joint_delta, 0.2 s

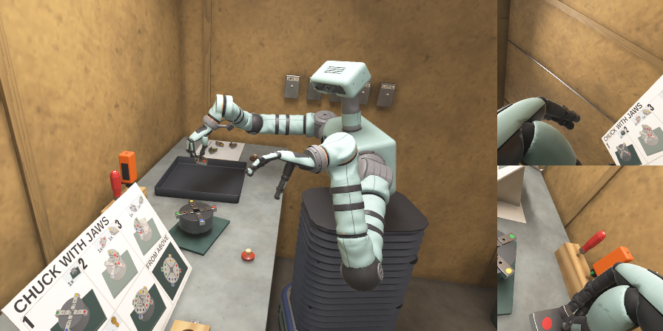R joints 93 32 -41 84 89 -110 74, 624 -10 209, 0 0 -100, 94 35 0, 4, tips 13 30 105, 18 46 106, 4 48 105. L joints 33 61 43 140 81 -124 68, 439 442 341, 63 32 -71, -69 -17 -70, 81, tips 13 10 103, 18 -89 104, 3 -90 105. Torso joints 158. Base. Camera 532 1086 678, -8 -91 -41, -100 6 6

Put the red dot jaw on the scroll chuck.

R514476488485492501514496t502513496i499491497m499496498 L500499501500500501498500t500500500i500500500m500500500 B500500500
